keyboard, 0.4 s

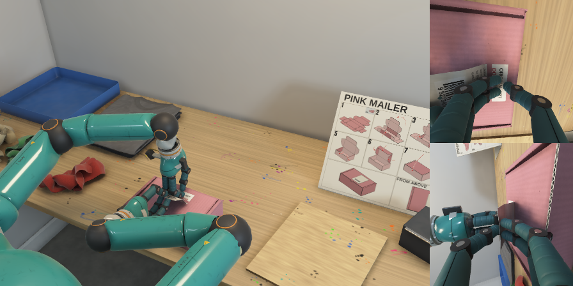R -173 833 949, 50 26 83, -14 97 -22, 0, tips 0 -11 144, 12 6 145, -12 7 146. L -135 865 1018, 8 99 12, 50 -14 85, 3, tips 0 12 145, 12 -8 145, -12 -8 145. Base. Camera 954, -2 57 82, 100 4 0

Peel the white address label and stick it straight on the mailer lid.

R> a2 r4 s3 z5 index 0 2 0 middle 0 2 0 L> z7 index 0 -2 1 middle 0 -2 1
